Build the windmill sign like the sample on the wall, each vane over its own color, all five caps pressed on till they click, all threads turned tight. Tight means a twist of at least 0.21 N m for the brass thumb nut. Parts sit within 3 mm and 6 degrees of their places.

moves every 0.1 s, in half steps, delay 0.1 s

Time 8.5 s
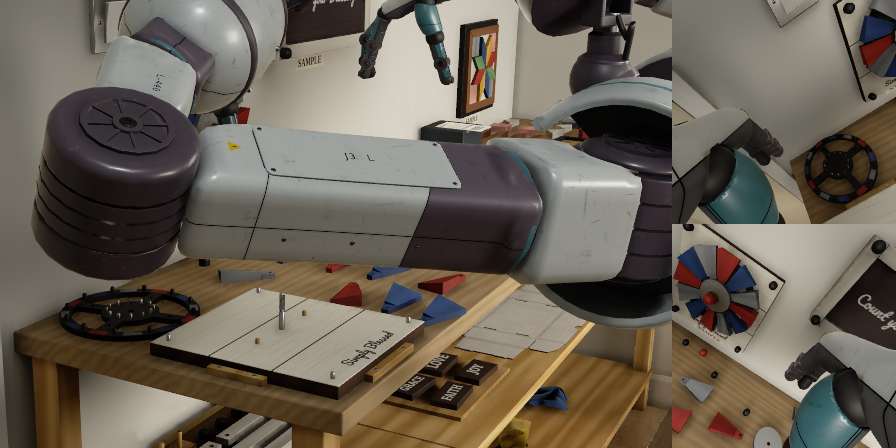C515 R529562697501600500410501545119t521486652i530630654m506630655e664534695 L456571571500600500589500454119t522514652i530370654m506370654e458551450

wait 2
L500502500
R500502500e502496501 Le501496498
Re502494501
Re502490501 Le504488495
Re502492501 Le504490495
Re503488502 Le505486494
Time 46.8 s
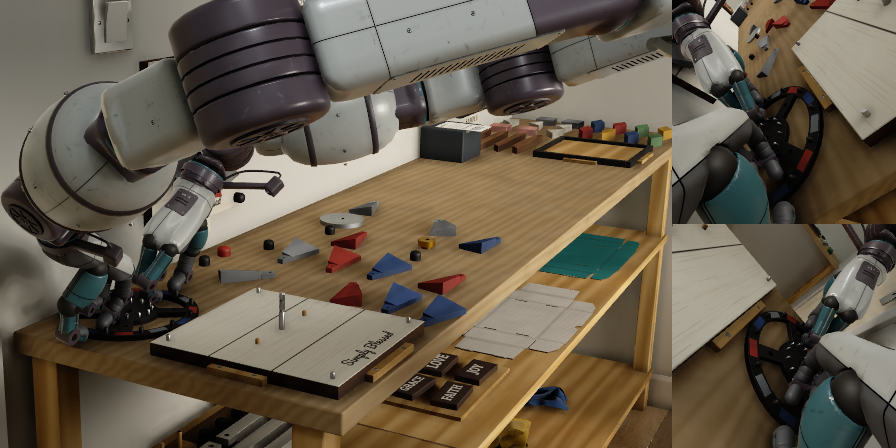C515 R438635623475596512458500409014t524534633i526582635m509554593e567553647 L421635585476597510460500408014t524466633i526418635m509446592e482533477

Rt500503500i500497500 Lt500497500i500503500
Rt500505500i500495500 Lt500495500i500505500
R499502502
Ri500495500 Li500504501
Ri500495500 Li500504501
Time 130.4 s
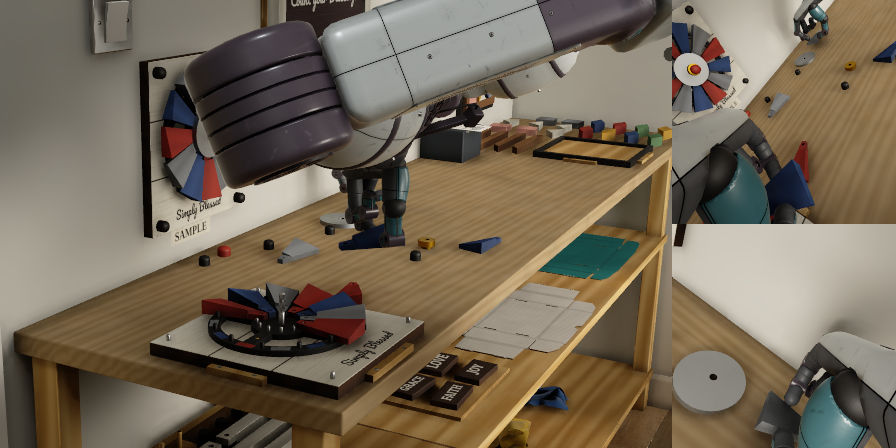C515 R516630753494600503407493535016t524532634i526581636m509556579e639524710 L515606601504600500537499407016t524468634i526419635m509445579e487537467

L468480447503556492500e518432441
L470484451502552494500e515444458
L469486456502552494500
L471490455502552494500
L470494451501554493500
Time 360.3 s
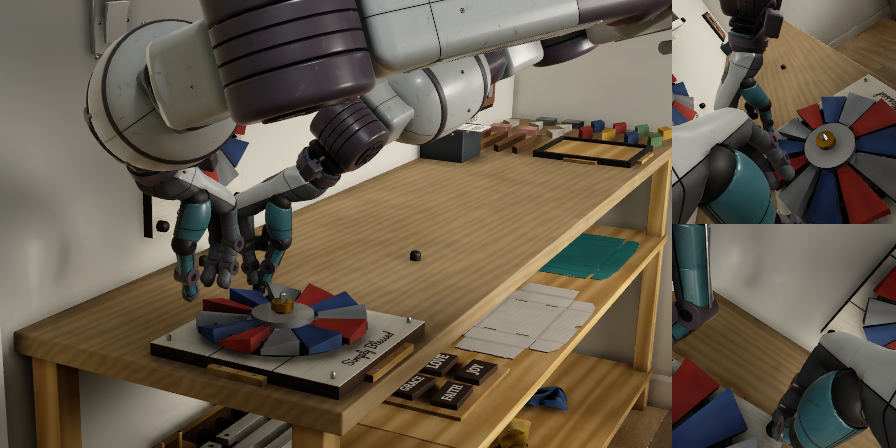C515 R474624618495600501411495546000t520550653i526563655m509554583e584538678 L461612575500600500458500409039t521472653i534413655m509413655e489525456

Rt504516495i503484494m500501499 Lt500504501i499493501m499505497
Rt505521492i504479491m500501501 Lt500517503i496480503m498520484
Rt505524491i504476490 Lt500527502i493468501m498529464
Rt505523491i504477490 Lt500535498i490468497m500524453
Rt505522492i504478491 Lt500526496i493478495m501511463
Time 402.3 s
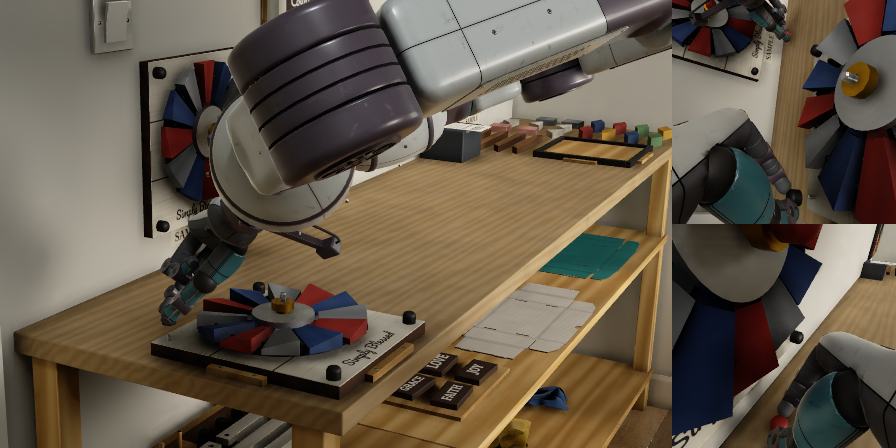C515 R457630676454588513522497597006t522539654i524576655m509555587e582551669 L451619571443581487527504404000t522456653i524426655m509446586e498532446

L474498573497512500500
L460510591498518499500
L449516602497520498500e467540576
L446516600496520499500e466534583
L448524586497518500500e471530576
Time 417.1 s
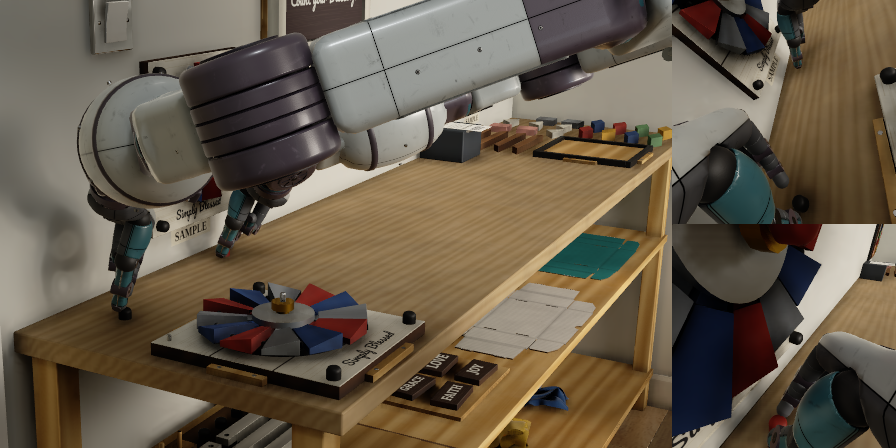C515 R457630676454588513522497597004t522540654i524575655m509554586e582550670 L429624602483599500505501400015t521467654i523418655m509446593e484542478

L491486498
hold
hold
hold
L512518501503500500500
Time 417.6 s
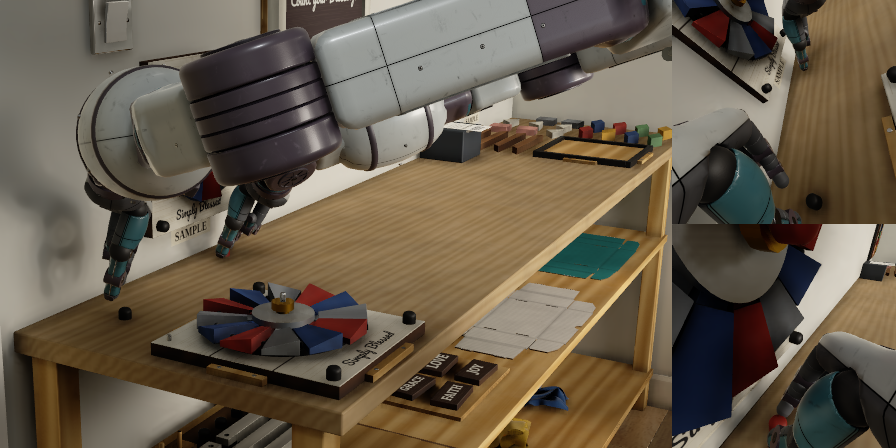C515 R457630676454588513522497597004t523540654i524575655m509554586e582551670 L428621602479598502504503400015t521467654i523418655m509446593e484540476

L520534500
L517548501
L503542502
L499528502
hold
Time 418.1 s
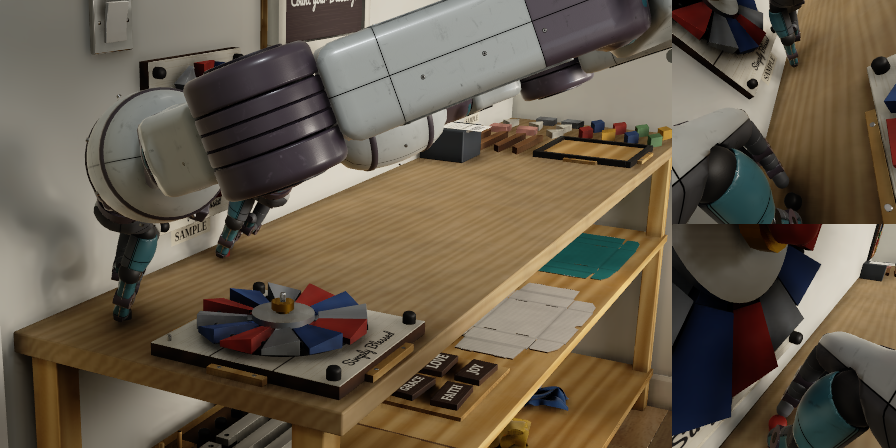C515 R457630676454588513522497597004t523540654i524575655m509554586e582551670 L430630602479598503504504400015t521467654i523418655m509446593e485543476

Lt501499500
Lt501496500i500503500
Lt500493500i500506500
hold
L499504502t500493500i501506500
Lt501494500i501506500
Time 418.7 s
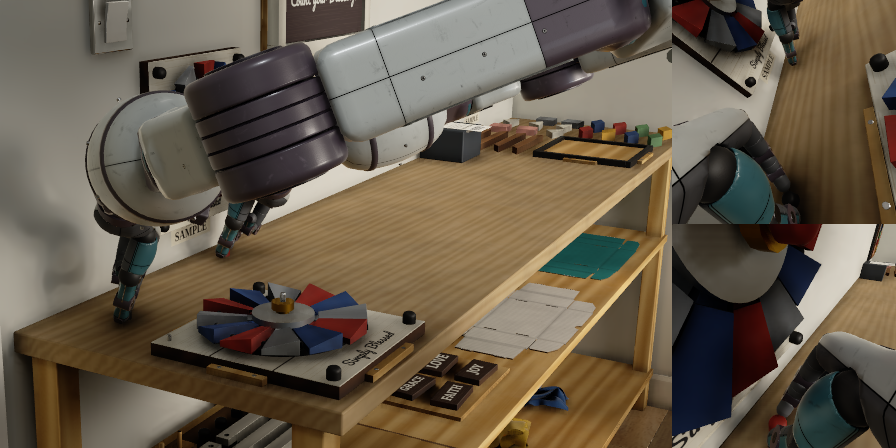C515 R457630676454588513522497597004t523540654i524575655m509554586e582551670 L430630602479598503504504400007t521461654i523423655m509445593e485544476

Lt501493500i501506500
Lt501496499i500502499
Lt501495498i501504498m500500498
Lm500501496
hold
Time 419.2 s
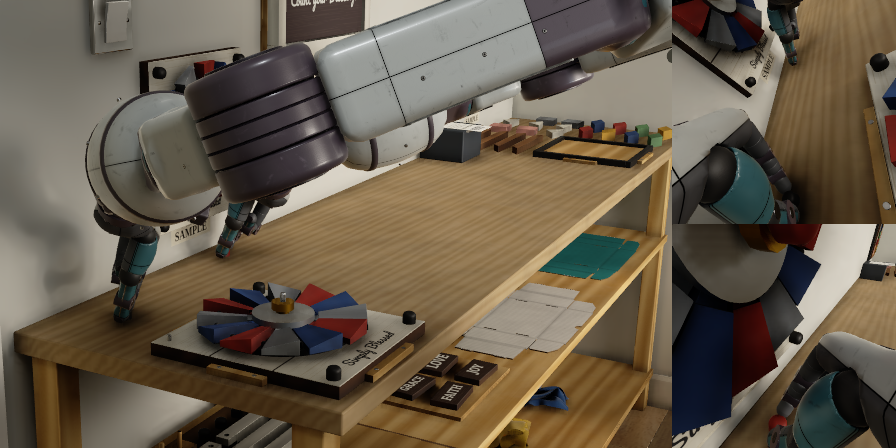C515 R457630676454588513522497597004t523540654i524575655m509554586e582551670 L430630602479598503504504400003t521458654i524426655m509445592e485544476

Rt501505499 Li500504499m500500496
hold
hold
L503486500e498486496
L506472495m500500498
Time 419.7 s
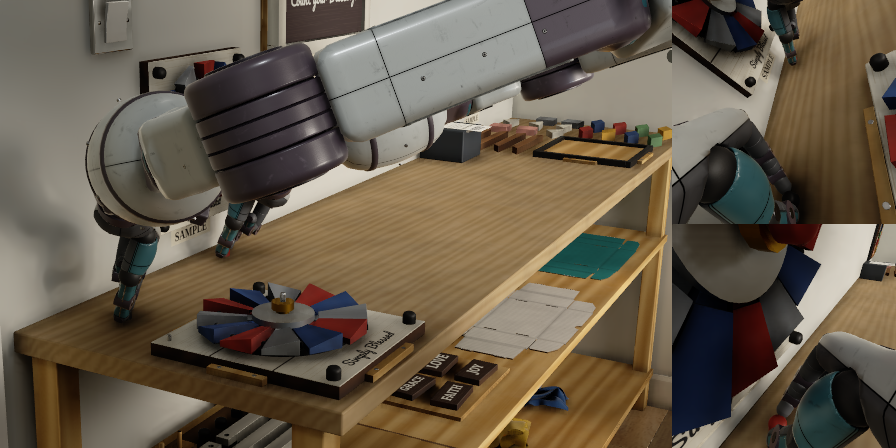C515 R457630676454588513522497597004t523540654i524575655m509554586e582551670 L430630602479598503504504400002t521458654i524426655m509446587e485544476

L515458474
L529462446
L537464420
L543472402
L545482393
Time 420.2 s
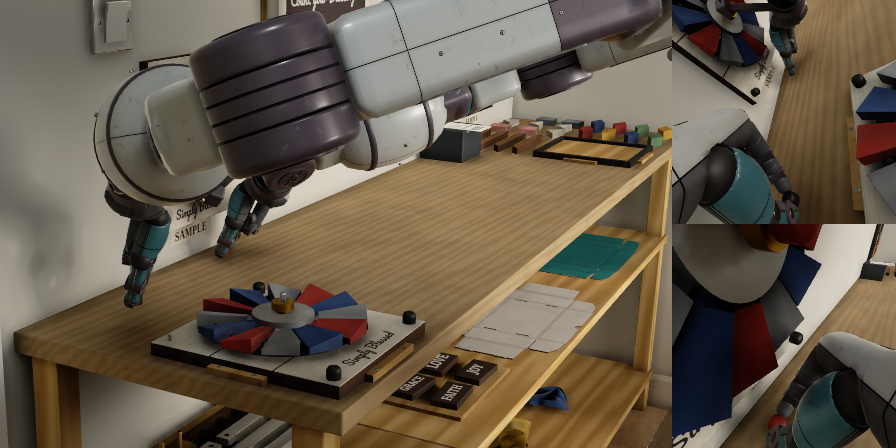C515 R457630676454588513522497597004t524540654i524575655m509554586e582550669 L437621590479598503504504400002t521458654i524426655m509446585e487536465

L541486398
L527504422
L514520450
L504522478
hold
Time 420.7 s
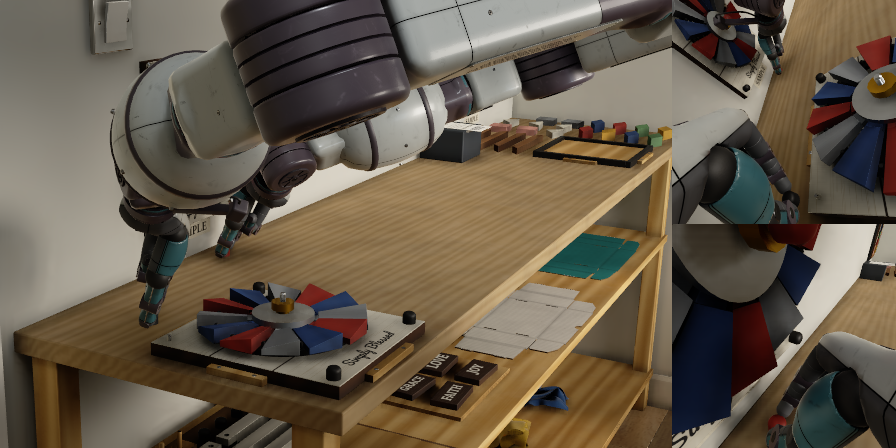C515 R457630676454588513522497597004t524540654i524575655m509554586e582550669 L445621571479598503504504400002t521458654i524426655m509446585e495525447

hold
hold
L513502500
L526502500
L531506499
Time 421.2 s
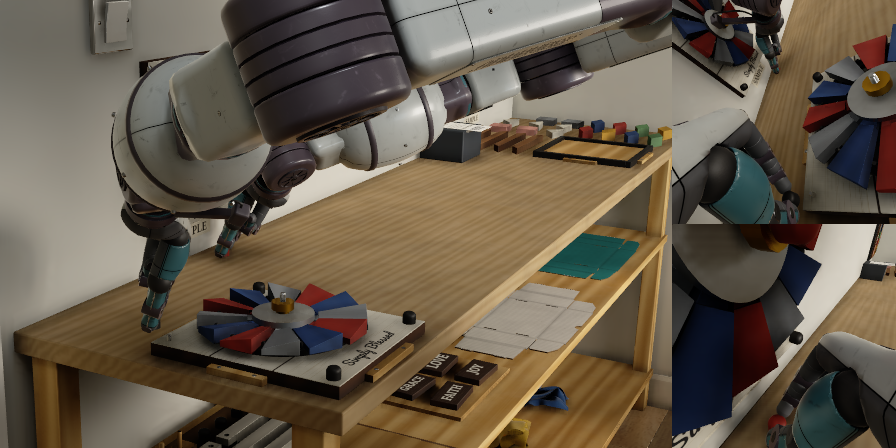C515 R457630676454588513522497597004t524540654i524575655m509554586e582550669 L446621570479598503504504400002t521458654i524426655m509446585e496525446

L526508500
L517510501
Rt498505499 L506508502
L499506502
L497506500
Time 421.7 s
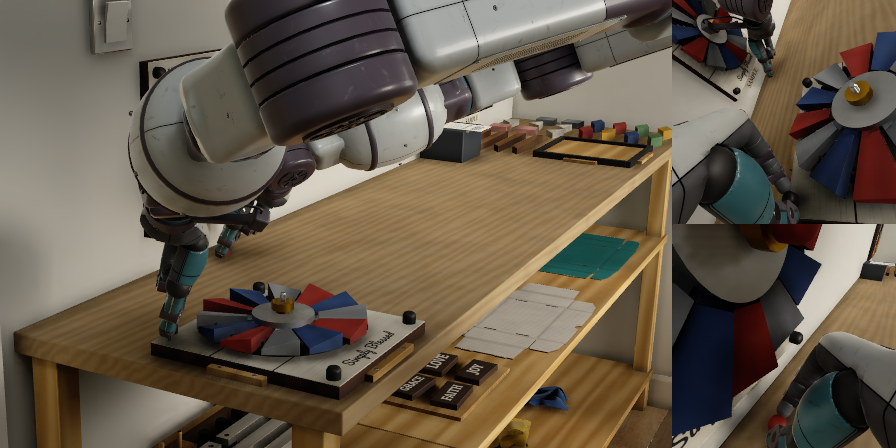C515 R457630676454588513522497597004t523540654i524575655m509554586e582550669 L451623570479598503504504400002t521458654i524426655m509446585e497525445

L500506500
L500506500
L499506502
Rt499505498i500496499
L500506500
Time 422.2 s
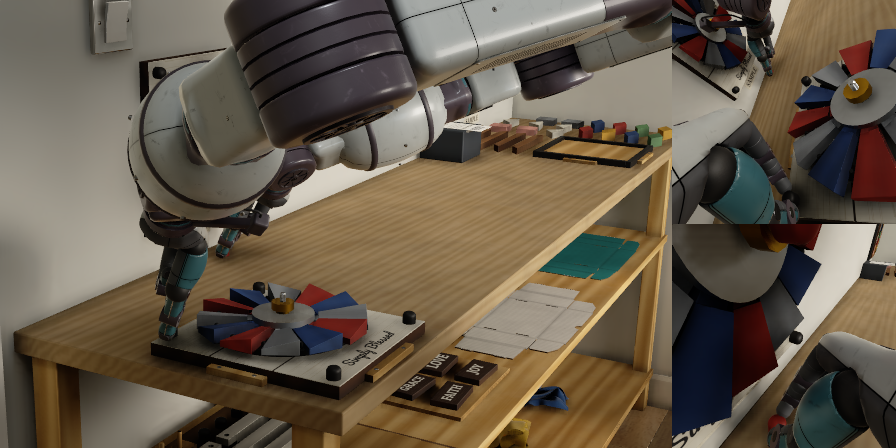C515 R457630676454588513522497597003t523541654i524574655m509554586e582550669 L451624570479598503504504400001t521458653i524427655m509446585e497525445

hold
hold
hold
L499500502
L499494502
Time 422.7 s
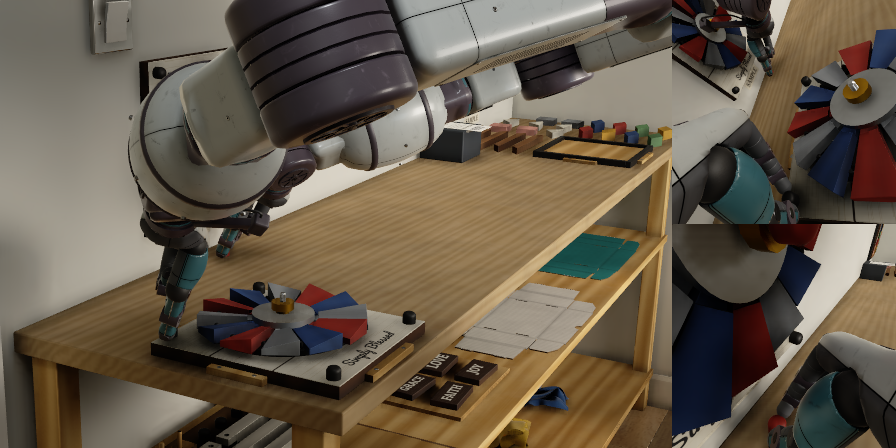C515 R457630676454588513522497597004t522540653i524574655m509554586e582550669 L451624570479598503504504400002t521458653i524426655m509446585e497525445

L499488502
L497484500
L498482499
L500482500
L500488500
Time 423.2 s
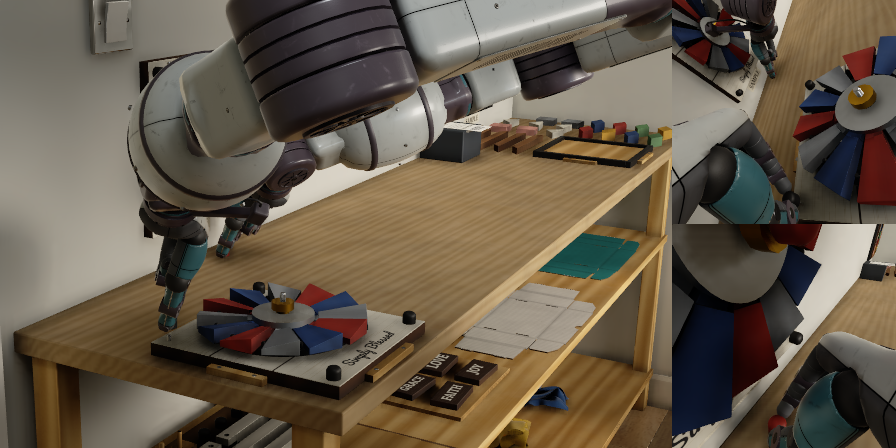C515 R457630676454588513522497597004t522540653i524575655m509554586e582550669 L451620570479598503504504400002t521458653i524426655m509446585e497524444

hold
hold
hold
L490496520
L479494540e480516533
L463500567498500499500
